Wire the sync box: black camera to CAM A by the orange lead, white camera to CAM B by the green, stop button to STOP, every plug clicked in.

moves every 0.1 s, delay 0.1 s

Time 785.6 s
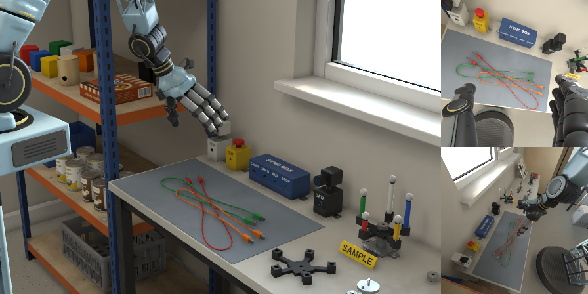C522 R482665720545588515570476432152t500408676i530590678m500590678r470590678e419501670

hold
Ri500503499r500503499
Ri500513494r500513494
Ri500520490r500520490
Ri500528483r500528483
Ri500521485r500521485
Ri500511491r500511491
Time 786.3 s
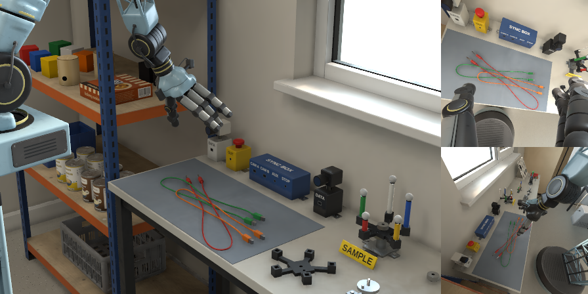C522 R482665720545588515570476432152t500407676i530616665m500590678r470616665e419501670

Ri500505496r500505496
hold
Ri500505496r500505496
Ri500505496r500505496
R502497501500498500500
R505494502501496500500
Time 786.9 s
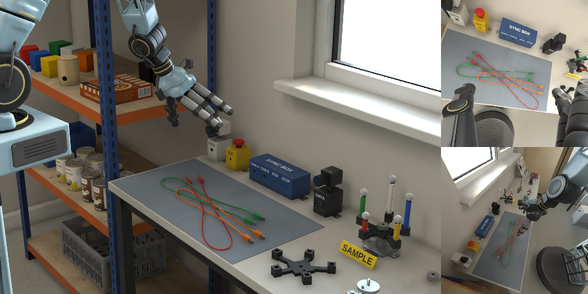C522 R482665720545588515570476432152t500407676i530622659m500590678r470622659e419501670

R509489503501493499500i500502498r500502498
R511485503501491499500
R514480503501488498500
R516476503501485498500i500503497r500503497
R518472500500483498500
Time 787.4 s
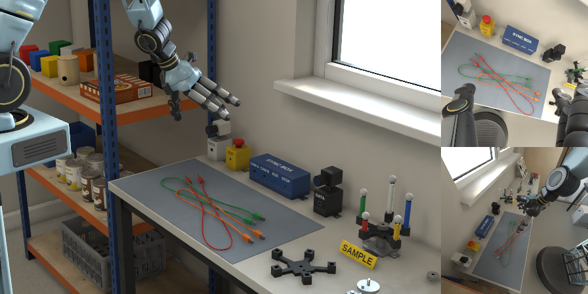C522 R486660722544587522577476442152t500407676i530622659m500590678r470622659e417498665

R519468497499481497500
R518466493498480496500
R519465487497479496500
R518464481495478496500
R516464475493477495500e482489474
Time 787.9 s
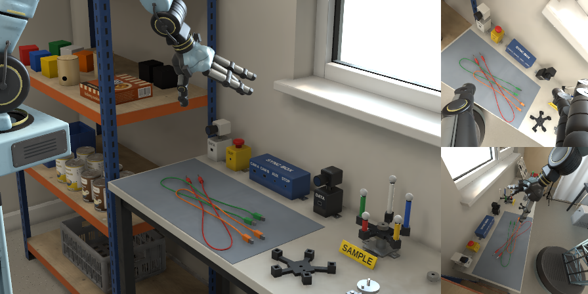C522 R495644719540586533591469471152t500407676i530622659m500590678r470622659e412493654

R514464470492478495500e482489473
R514464463490479496500e481490475
R511466459489480496500
R508469455488481496500
R507471453487483497500
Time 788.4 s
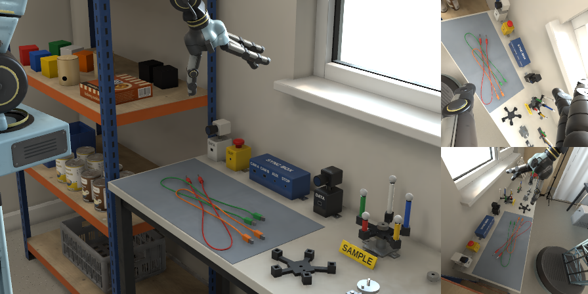C522 R502626704534588534591461512152t500407676i530622659m500590678r470622659e402487642

R506473452487485498500
R504475454487487498500
R502478456488489499500
R501480460489491499500
R500484467490492500500
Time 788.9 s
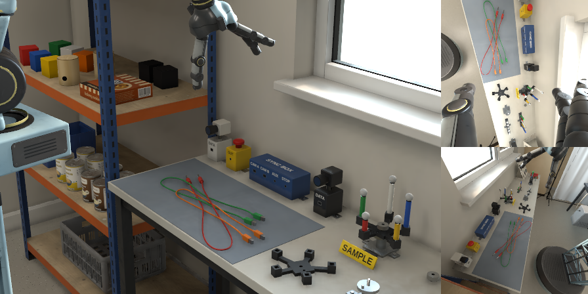C522 R504613680530592523582462543152t500407676i530622659m500590678r470622659e391485635

R500488474492494500500
R500491481494497500500
R500495489497499500500
hold
hold
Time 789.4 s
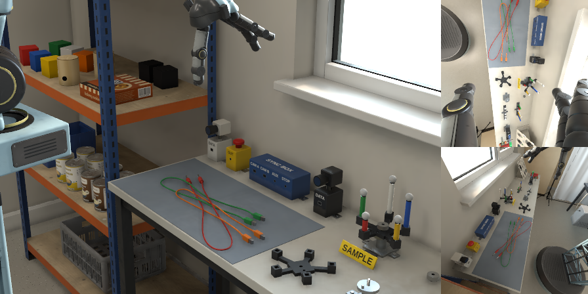C522 R504607667529594515577467555152t500407676i530622659m500590678r470622659e386484632

hold
hold
hold
R500501500
R500503500e501504499
R500507500e501508499
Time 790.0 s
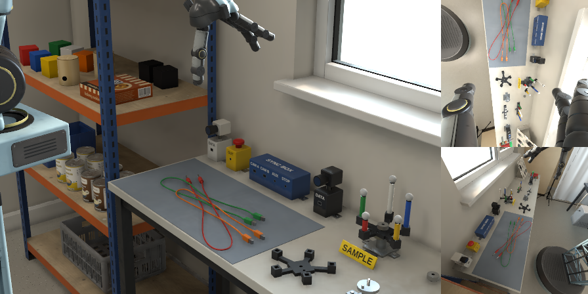C522 R503607667529595515577468555152t500407676i530622659m500590678r470622659e386484632

R500511500e500512499
R500514500e500515500
R500517500e500518500
R500521500e500521500
R500524500e501523500
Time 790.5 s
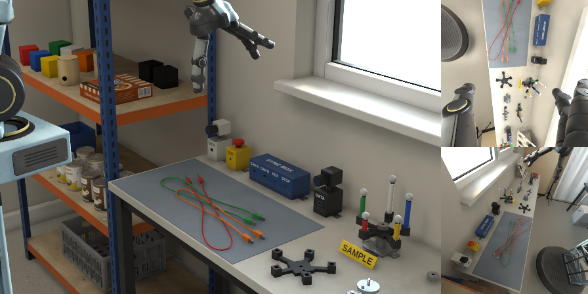C522 R503613667529595515577468555152t500407676i530622659m500590678r470622659e387490632

R500527500e502524501
R500528500e503523501
R499525500e502522500
R500522500e500521500
R500520500e500522500
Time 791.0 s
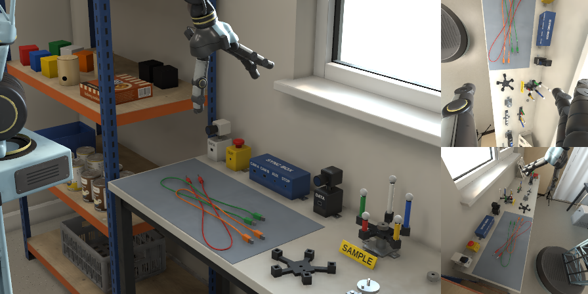C522 R503626667529595515577468555152t500407676i530622659m500590678r470622659e388501632

R500522501e500522500
R500521499e499522500
R500521500e500522500
R500520500e500522500
R500523500e501522500
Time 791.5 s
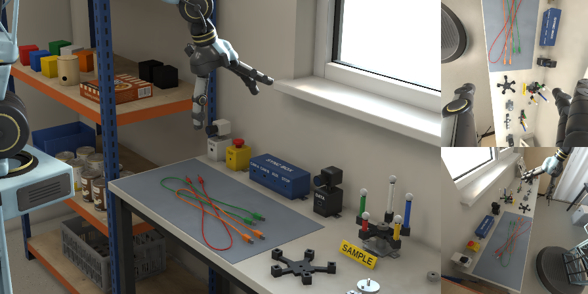C522 R503637667529595515577468555152t500407676i530622659m500590678r470622659e387512632

R500522500e500522500
R500522500e500522500
R500520500e499522500
R500521500e499522500
R500523500e500523500
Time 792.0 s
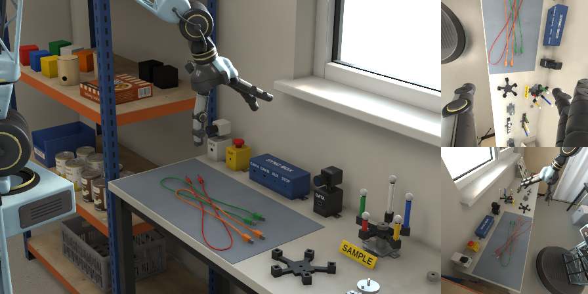C522 R504648667529595515577468555152t500407676i530622659m500590678r470622659e388523632

R500523500e500523500
R500522500e500523500
R500522500e500522500
R500523500e501522500
R500523500e501522500
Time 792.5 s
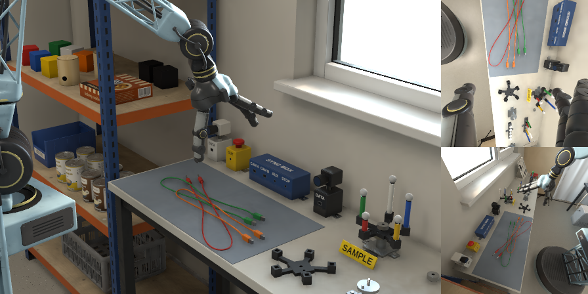C522 R504659667529595515577468555152t500407676i530622659m500590678r470622659e387534632

R500521499e500522500
R499521500e499522500
R500522500e500522500
R500522500e500522500
R500521500e500522500
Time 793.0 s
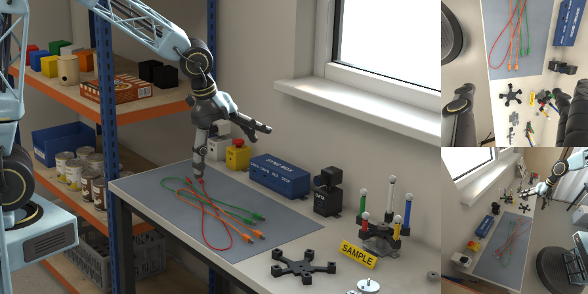C522 R503670667529595515577468555152t500407676i530622659m500590678r470622659e387545632

R500521500e500522500
R500522500e500522500
R500523500e501522500
R500522500e500522500
R500521500e500522500
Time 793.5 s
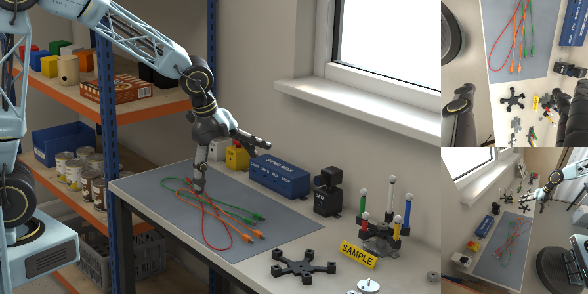C522 R504681667529595515577468555152t500407676i530622659m500590678r470622659e388556632

R500521500e500522500
R500521500e500522500
R500521500e500522500
R500521500e500522500
R500521500e500522500
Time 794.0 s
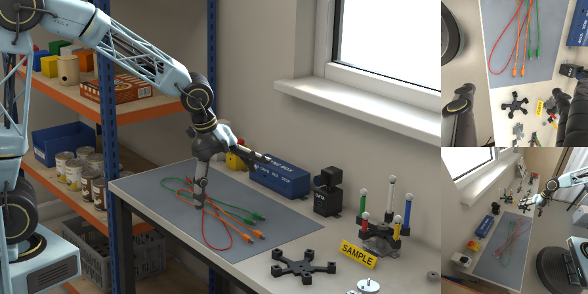C522 R504692667529595515577468555152t500407676i530622659m500590678r470622659e388567632

R500522500e500522500
R499520500e499522500
R499517500e497521499
R500513500e497519499
R501510499e499513500
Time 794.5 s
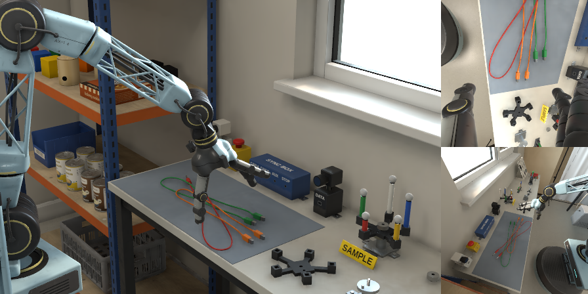C522 R503702667529595515577468555152t500407676i530622659m500590678r470622659e387578632

R500506500e500507500
hold
hold
hold
R504502501499500501500t500502500i500503498m500498500r500502498
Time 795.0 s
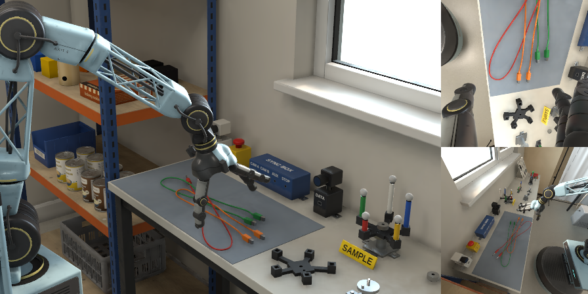C522 R503704667529595515577468555152t500407676i530622659m500590678r470622659e386581632

R508504502499500503500t500506500m500494500
R515510503498500505500t500509500m500491500
R519517504498500506500t500510500m500490500r500503497
R524528506498500507500t500510499m500490499
R525534507498500507500t500509499m500490499
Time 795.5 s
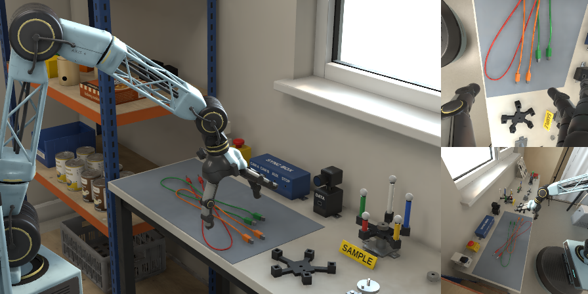C522 R509709669522597512579475556138t500418676i530624657m500579679r470621660e396583634

R522534505498500506500t500507500m500490500
R515530504498500505500t500506500m500490500
R509520502499500503500t500507500m500489500
R505513501499500502500t500507500m500489500
R502505500t500508500m500489500
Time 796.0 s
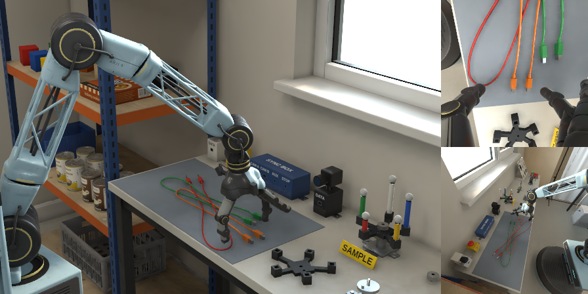C522 R518723671513599509581484556110t500429676i530625657m500562678r470621661e416590641

Rt500508499m500489500
Rt500509500m500489500
Rt500509500m500488494
Rt500509500m500488489
Rt500509500m500489485
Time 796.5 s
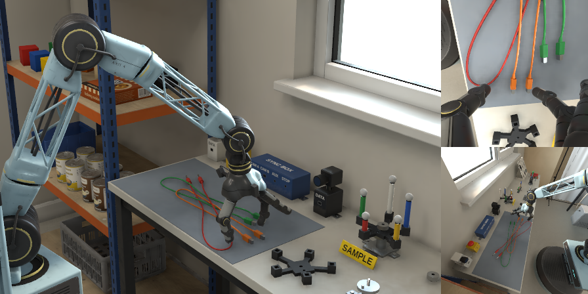C522 R518724671512599509581485556080t500440676i530625657m500544675r470621661e417590641

Rt500509500m500490488
Rt500509497m500491493
Rt500510492m500490497
Rt500511487m500494499
Rt500511485m500495500
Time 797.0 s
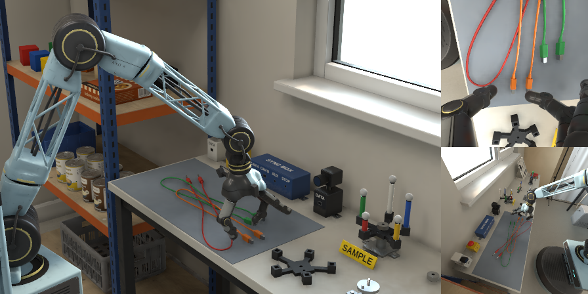C522 R518724671513599509581485556050t500455671i530625657m500528660r470621661e417590641

Rt500510489m500495500
Rt500509494
Rt500507498
R500502501t500506500
R500506502t500505501
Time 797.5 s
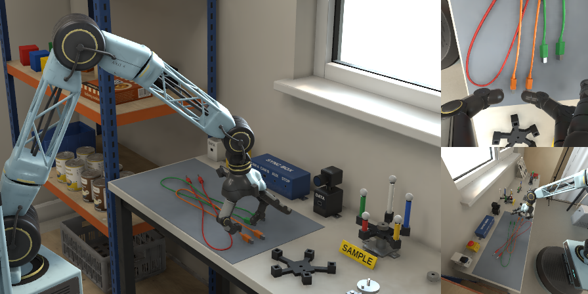C522 R518724671513599509581485556030t500469657i530625657m500522660r470621661e417590641

R499511503t500502500m500499499
R499515503t500504498i500497503m500494497r500502498
R499517503t500502500i500501500m500500501r500504496
R500518502t500501500i500500501m500499500r500504496
R499515501t500502501i500501499m500503501
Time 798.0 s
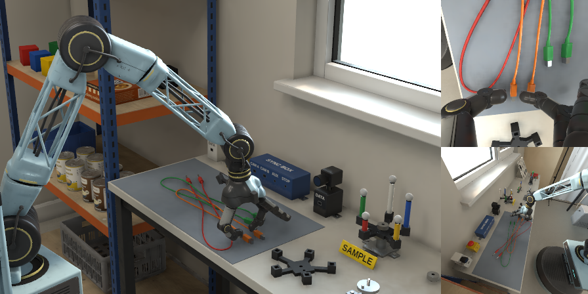C522 R518731672512599509581485556022t500474657i530625657m500520659r470620661e420592642

R499511500
R500506500
R500504500
Rm500501501
hold
hold
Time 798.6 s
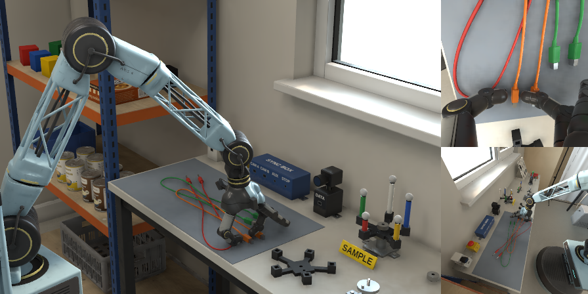C522 R518734672513599509581485556022t500475658i530625657m500521659r470619662e423593643

Rt500502500m500501502r500505495
Rt500505500m500497501
Rm500496501
Rt500501500m500496501
Rm500496500
Rt500500499m500495500
Rm500495500
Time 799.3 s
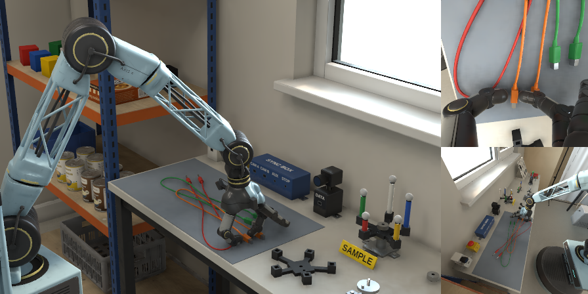C522 R518734672512599508581485556017t500476658i530625657m500516660r470619662e423593643

Rm500496501
Rm500496501
Rt500504499i500499501m500498499r500505496
Rt500506498i500495504m500495497r500502498
Rt500508498i500493506m500493496r500497502
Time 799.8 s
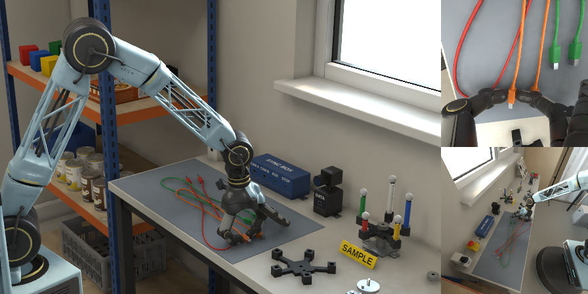C522 R518735672512599509581485556012t500476658i530624657m500511660r470620661e423593643

Ri500493506r500493506
Ri500492506r500494505
Rt500506498i500492506r500496503
Rt500506498i500492506r500496503
Ri500492505m500493497r500497502
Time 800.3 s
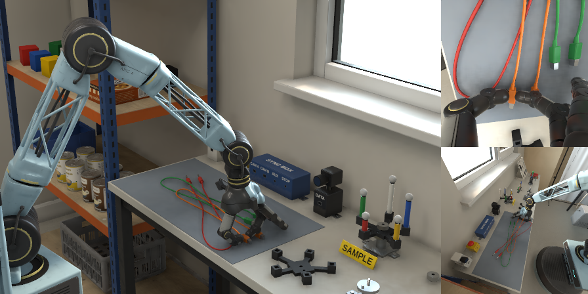C522 R518735672513599509581485556009t500478658i530613667m500510659r470611668e423593643

Rt500506498i500492505
R500501500
R500499500i500494503r500499500
R500495500
R500489499t500506498i500495502m500492496r500497501
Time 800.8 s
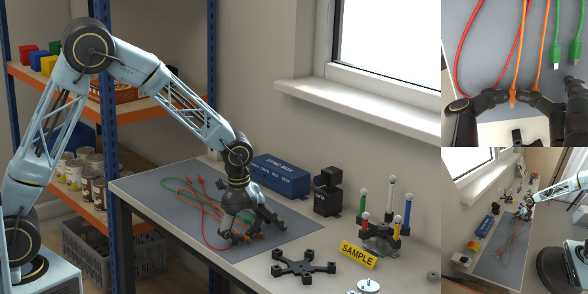C522 R518734672513599509581485556008t500479658i530602673m500511660r470607671e423593643

R498485494i500495502r500494503
R495487487i500495502r500493504
R492491479r500493504
R490496472
R489500470e489495495
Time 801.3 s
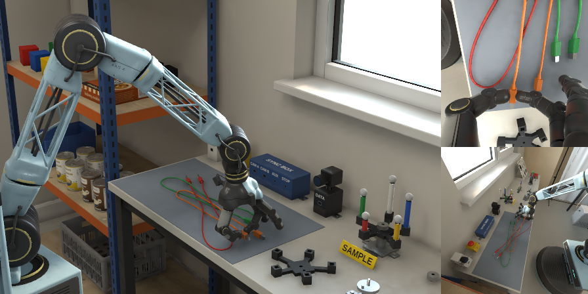C522 R515729666513599509581485556008t500480658i530595676m500511660r470599675e418590640

R491506475e494497498
R493510484e499500500
R497512491e504502502
R498511496e505502504
R500509499
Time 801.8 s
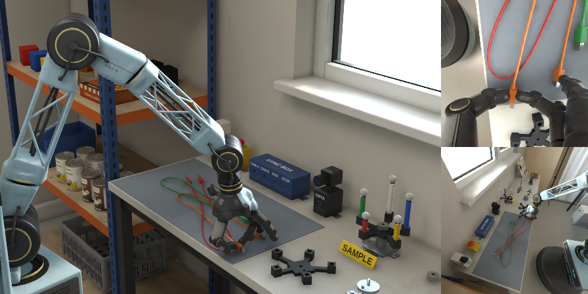C522 R512732657513599509581484556008t500480658i530596675m500511660r470598675e415589639

R500507500
hold
hold
R500500500500500500500
hold
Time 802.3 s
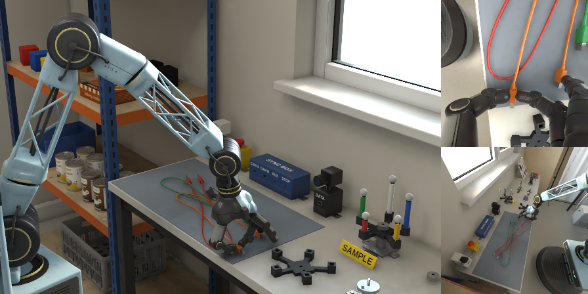C522 R512733657514598511581482556008t500480658i530599674m500511660r470598675e416589638

hold
hold
hold
hold
hold
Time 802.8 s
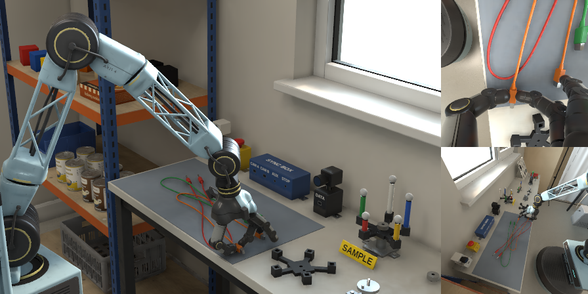C522 R512733657515598511581481556008t500480658i530597675m500511660r470598675e415589638

R500500500500500500500
hold
hold
hold
Rt500504498m500493497r500499500
R500502500498500501500t500502499i500499500m500497499
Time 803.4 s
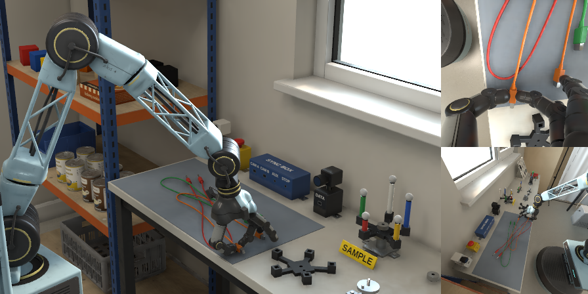C522 R512733657515598512581481556008t500480658i530597675m500511660r470598675e415589638

R500505500497500503500t500499500i500500501m500500499r500501500
Ri500499500m500500499r500501500
R500504500498501502500t500499500m500500499
Rt500499500i500496502m500501500
Rt500497500i500495503m500503500
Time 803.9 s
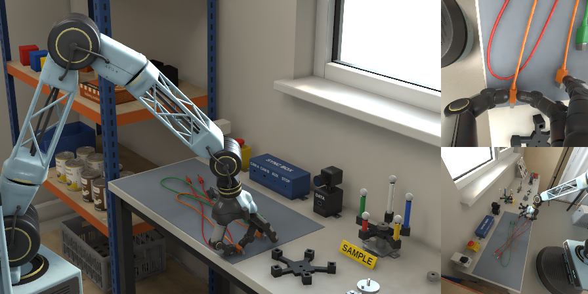C522 R512733657514598510581483556011t500479658i530601673m500513661r470598675e416589639

Rt500493500i500501500m500508500r500507496
Ri500506497m500509499r500515491
Rt500497500i500514492r500516490
Rt500501500i500513491m500503500r500515490
Rt500503500i500516487r500512490
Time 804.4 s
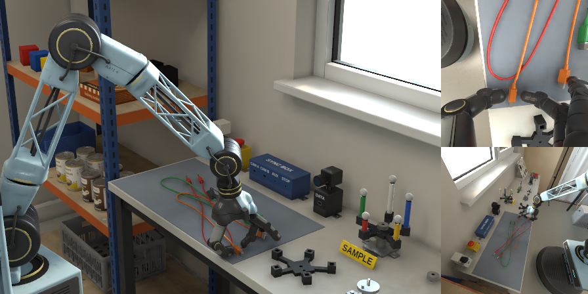C522 R512734656513599510581484556025t500473658i530610668m500522660r470610668e416590639

Ri500506495r500509492
R500499500i500504497r500506495
R500498500i500505496r500504497
R500495500
R500492500
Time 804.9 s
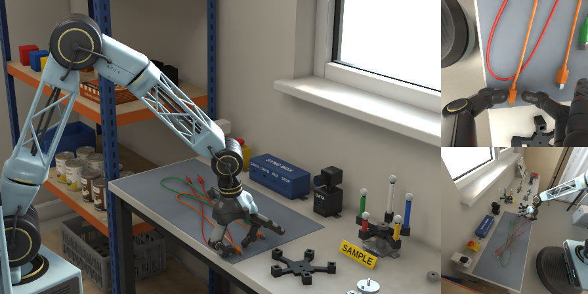C522 R512734657513599509582485556024t500476658i530622660m500523660r470625657e417590640

R500488499501500498500
R499486497503500496500
R498487496504500495500
R498490497504500495500
R499495499
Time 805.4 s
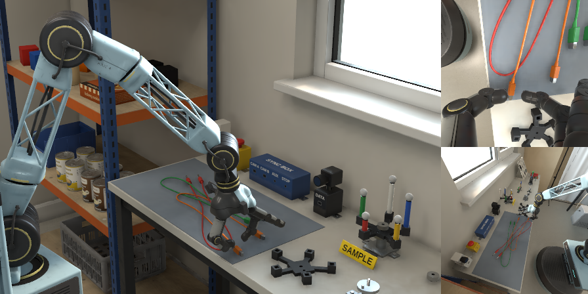C522 R512728656517598512581479555024t500476658i530623659m500522660r470625657e411587637

hold
hold
hold
hold
R499501500t500503500m500497500
R498502500500501499500t500505500m500495500
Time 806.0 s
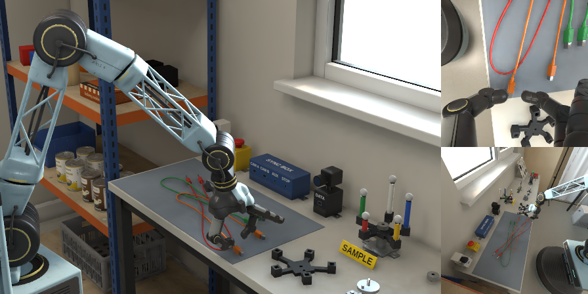C522 R511727655519597514580476555024t500476658i530623659m500522660r470625657e409587636

R497504500500503499500m500495500
R497504500500504499500t500504500m500495500
R496505501500505500500t500503500m500495500
R496505501501505500500t500503500m500495500
R496505501501504499500t500504500
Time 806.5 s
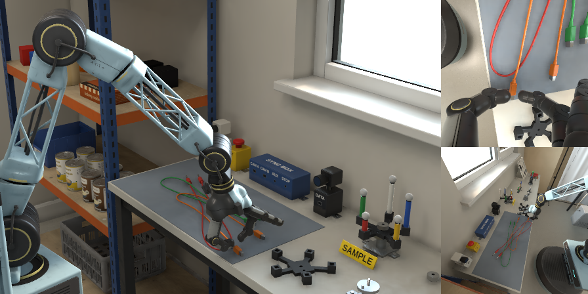C522 R510729656521597513583476551012t500481658i530623659m500516660r470625657e409587636

R497505500500504499500t500500499m500498499
R496506501500503499500t500504497i500499500m500492496r500498502
R498507501500502500500t500502500i500502498m500499500r500500499
R500506500500501500500t500502499i500502498m500497499r500499500
R503505502t500501501i500503497m500504502r500502498
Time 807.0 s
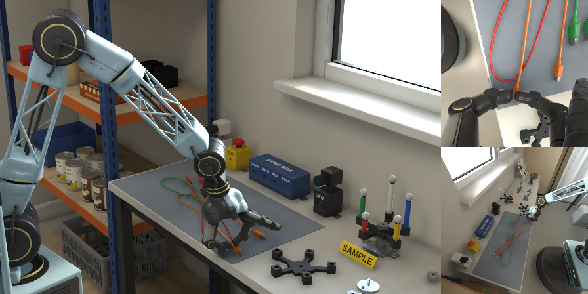C522 R508732656523597512585474545001t500485657i530620661m500509658r470623658e409587637

R505503503i500505496r500503497
R507502504r500503497
R508501504i500503497m500505503r500505496
R509501504500500499500i500504496m500505504r500503497
R509502505502500497500m500506504
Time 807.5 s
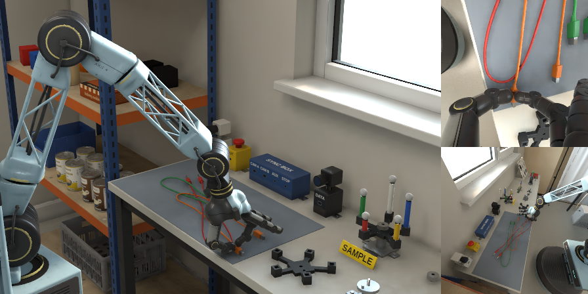C522 R511733657523597512585474545002t500485658i530622660m500510658r470620662e411587638

R509503505503500495500m500503503r500505496
R506503503503500495500t500499502r500503497
R504502502502500495500m500498499
Rt500497503r500505496
Rt500497504r500505496
